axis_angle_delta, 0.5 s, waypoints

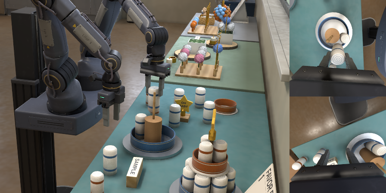R 289 -282 152, 0 0 -100, 30 95 0, 55. L 411 -96 209, 0 0 -100, -95 32 0, 46. Base. Camera 679 -1606 781, -19 91 -36, 98 21 3

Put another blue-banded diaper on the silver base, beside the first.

right position: 0.0 0.0 0.0
left position: 0.0 0.2 -6.0; gripper: 4.0
base: 0.0 0.0 0.0
